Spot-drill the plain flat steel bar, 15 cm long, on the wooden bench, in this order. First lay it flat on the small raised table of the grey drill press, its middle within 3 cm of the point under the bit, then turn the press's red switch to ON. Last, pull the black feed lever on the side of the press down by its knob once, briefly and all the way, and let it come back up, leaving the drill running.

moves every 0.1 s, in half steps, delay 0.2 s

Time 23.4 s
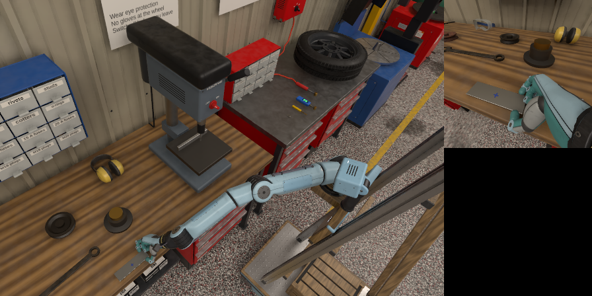C548 R441830375462582458426500567025t517518607i517572608m506544574r490540566l479539560e563765427

Rt500505499m500500497l500500497
Rt500505499i500495499m500500498r500500498
Rt500506499m500500498r499501498l500501498
Ri501494498m500500498r499501498
hold
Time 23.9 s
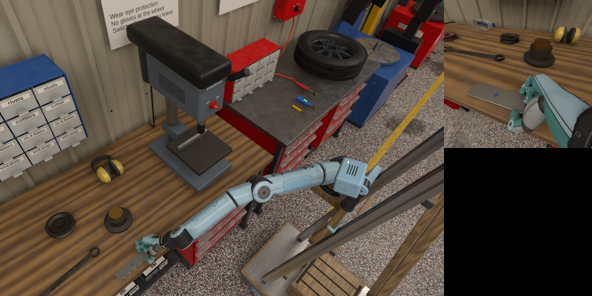C548 R441830375462582458426500567024t517519607i516573608m506544570r490541562l478540556e563765427

Rt500508498i501492498m500500498r500500498l501500498
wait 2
R505498503t500510498i501491497m500500498r500501498
R507498504t500510497i501490496l500501499
R512496512
R518494520501500498500t500512497i502489496m500501498r500501498l500501499
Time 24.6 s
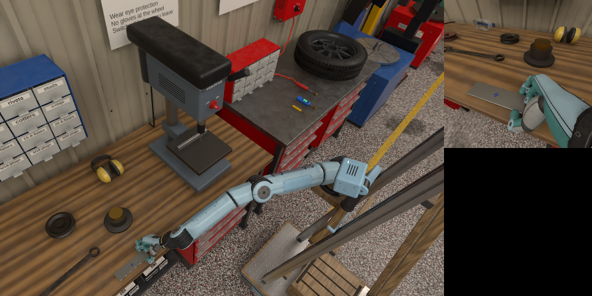C548 R441830375462582458426500567024t517519607i516573608m506544567r490541560l479540554e563765427

R528494531
R538494541503502499500t500513496i502488495l500500499
R547494551504502498500t499510497i501491497m500500498r500501499l500500498
R551494556t500511496i502489496r500501499
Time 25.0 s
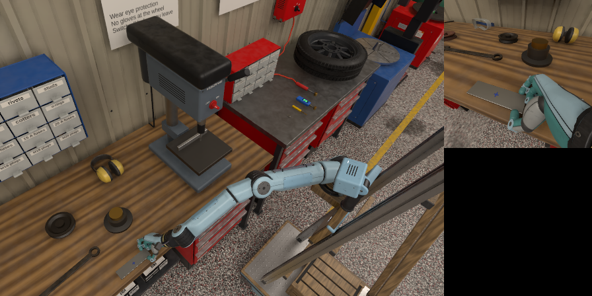C548 R443830377462583458426500567025t517519607i517573608m506545565r490542558l478541553e562760430

R549494555502502497500t500510497i502491497
R546496548t500511496i501489496r500500499
R534496536t500512496i501488495
R525496524501500498500t501513496i502487495
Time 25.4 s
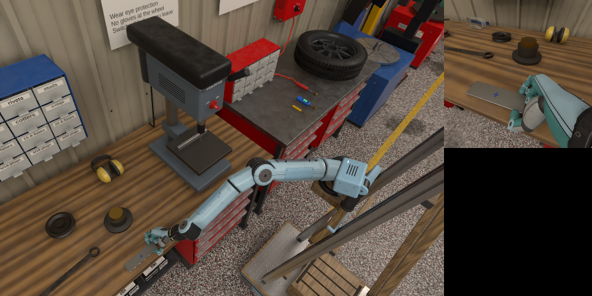C548 R451830386463584460427500568024t516520607i517573608m506545563r490543557l478541551e563744440

Rt501511496i502488496
Rt500507498i501492498
Rt500506498i501494498
hold
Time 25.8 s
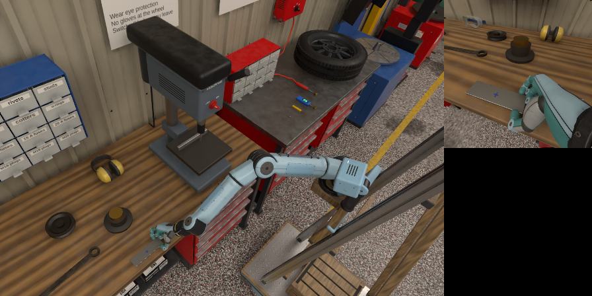C548 R455830390463584460427500568024t516520607i517573608m506545563r490543556l478541551e563741442

R502498501
hold
hold
hold
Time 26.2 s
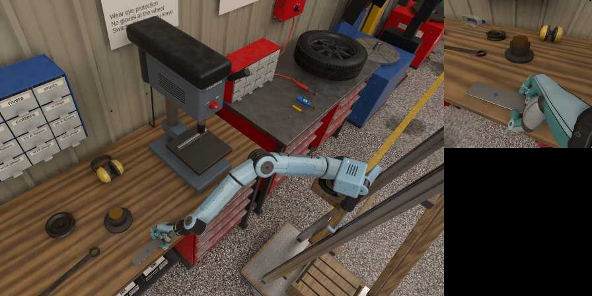C548 R455830391463584460427500568024t516520607i517573608m506545563r490543556l478541551e563741442

R503496499503500499500t500503499i500497499
Rt500500501i500499500
R503496499504500498500t500499500i500501500
R503498499504500498500
R503498499505500496500t500499500i500502500
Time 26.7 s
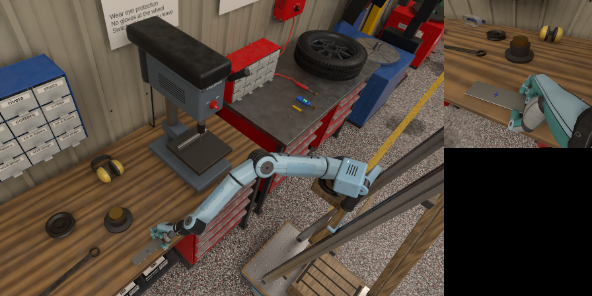C548 R455830391464585461427500568025t516519607i517574608m506545563r490543556l478541551e563741442

R503496499t500498500i500502500
R501494498503502495500t499495501i499505501m500500501
R498492496502502497500t499495502i499505502m500499505r500500503l501498503
R492490490504502498500m500500506r500499504l501498505
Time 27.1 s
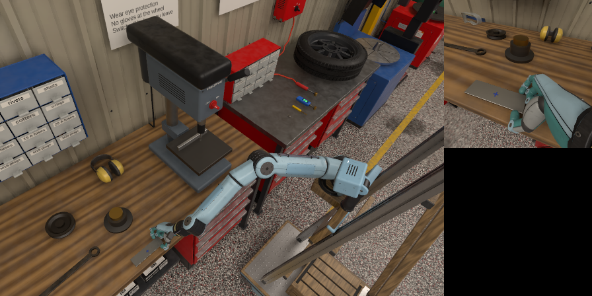C548 R455830391465586463427500568027t516518607i517575608m506545563r490543556l478541551e563741442

R486492485504500498500t500499501i499501501m500500506r500498507l500499504
R479492476m500500506l500500502
R473494470m500499505r500500503l500500502
R469494466r500500502
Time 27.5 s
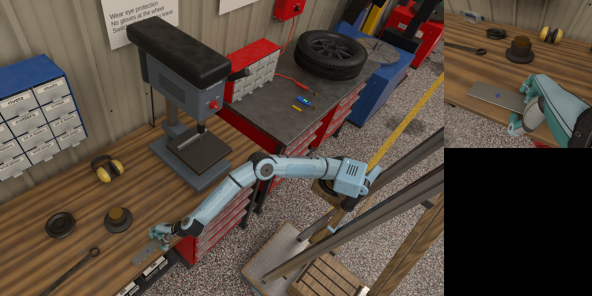C548 R454829389467587465427500569034t515513609i516580610m506544569r490542561l479539555e563743440

R471498467r500500502l500500502
R476500474
R484502479r500499501l500500502
R490502489r500499501
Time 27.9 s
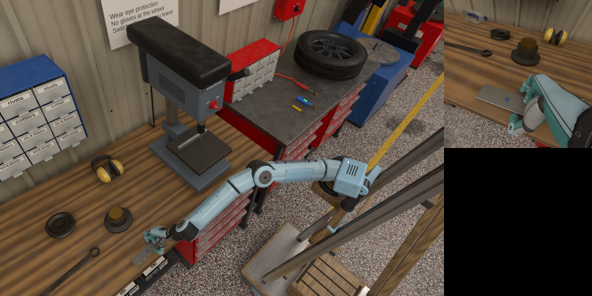C548 R449829385467588465427500569033t515513609i515580610m506543574r490541565l478539557e562751435

R494502494l501500501
Rl501500501
hold
Rt500501500
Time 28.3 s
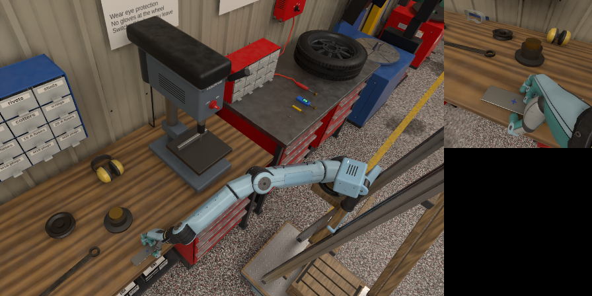C548 R446830382467588465427500569033t515513609i515580610m506543574r490540566l479539559e562757431

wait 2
R503500499t501503498i501496498
Rt501505498i501495498
R503500499
R502500501t500503499i500497499
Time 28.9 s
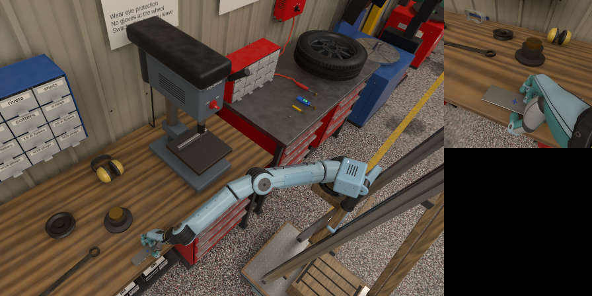C548 R446830382467588465427500569030t516516608i516578609m506543574r490540566l479539560e562757431

Ri501495500
Rt500499500i501495500
Ri500498500
R503502499t500505499i500497499m500500499r500500499l500500499
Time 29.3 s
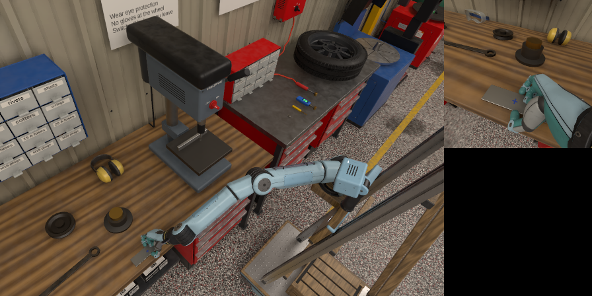C548 R446830382467588465427500569025t517518607i517572608m506543574r490540566l479539560e562757431

Rm500500498r500500498l500500498
Rt500506499i501496499
Rm500500498r500500497l500500498
Rt500506498i501494498m500500498
Rt500507498m500500498l500500498
Ri501493498m500500498r500501498
hold
Rt500509497i501492497m500500498r500501498l500501499
